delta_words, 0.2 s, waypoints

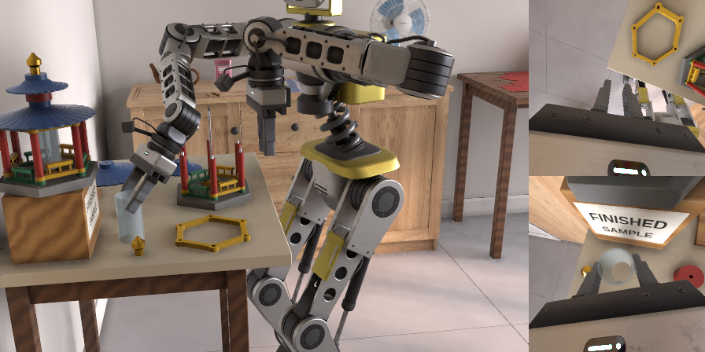R -294 475 1226, -55 76 -33, -51 0 86, 53. L -3 344 1163, 0 100 0, -27 0 96, 22. Base. Camera 1358, -1 33 94, 100 2 0

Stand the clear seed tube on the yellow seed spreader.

R down 1 tipaway 0 close 7 L right 0 tipaway 0 B500500500
